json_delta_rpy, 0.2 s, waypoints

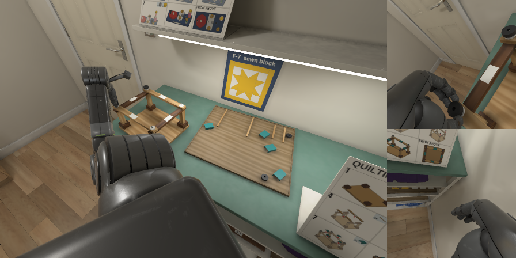R 276 -376 204, -25 4 -97, 95 -16 -26, 96, tips 15 -12 123, 21 106 124, 4 106 125, -13 107 122, -28 104 102. L -18 780 172, 0 7 -100, 0 -100 -7, 21, tips 16 -30 124, 24 -66 125, 6 -65 125, -10 -40 64, -21 -39 58. Base. Head 62 46. Camera 27 71 618, 33 62 -72, 88 -47 0

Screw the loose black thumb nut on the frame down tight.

{"right": {"position": {"x": 0.5, "y": 0.2, "z": 0.1}}, "left": {"position": {"x": -0.6, "y": 0.9, "z": -0.1}, "rotation": {"roll": 0.4, "pitch": -0.7, "yaw": -29.5}, "grip": 0.05, "thumb": {"thumb_x": 0.7, "thumb_y": -14.4, "thumb_z": -4.7}, "index": {"index_x": -0.9, "index_y": 9.0, "index_z": -2.5}, "middle": {"middle_x": 0.3, "middle_y": 5.9, "middle_z": -2.9}, "ring": {"ring_x": 0.0, "ring_y": 0.0, "ring_z": -2.9}, "little": {"little_x": 0.7, "little_y": 0.1, "little_z": -1.2}}, "base": {"forward": 0.0, "left": 0.1, "turn_left": 0.0}}
